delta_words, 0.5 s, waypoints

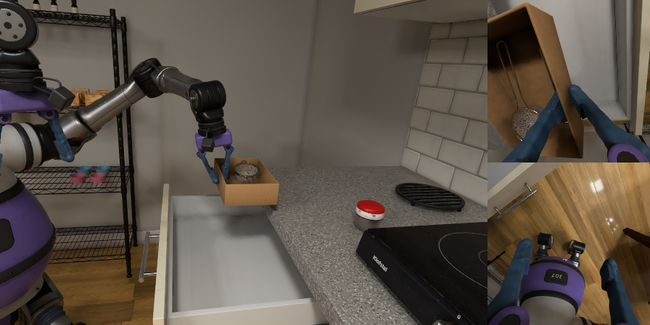R -343 185 503, 0 100 0, -55 0 -84, 100. L -46 296 768, 17 99 3, -96 17 -21, 2. Camera 1272, 2 31 95, 100 -6 0

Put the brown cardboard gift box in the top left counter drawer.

R right 0 L left 32 down 66 near 18 tipaway 0 close 1
